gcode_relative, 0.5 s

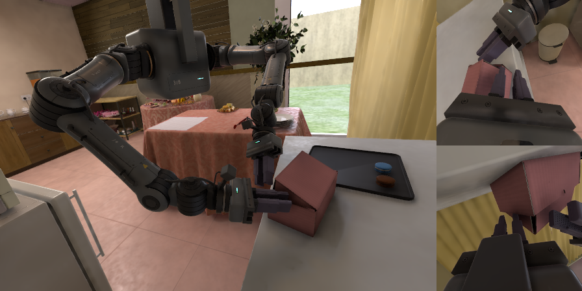R 638 -241 886, 75 64 -16, -62 77 14, 16. L 559 -191 888, 37 -67 -64, -88 -2 -48, 20. Base. Camera 800 -592 1184, -65 66 -37, 74 67 -11

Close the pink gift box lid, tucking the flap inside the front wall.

T1 G91 G1 X0.0 Y0.0 Z0.0 A0.0 B0.0 C0.0 S15.9
T2 G91 G1 X3.2 Y2.8 Z40.9 A-0.3 B3.1 C0.0 S39.9
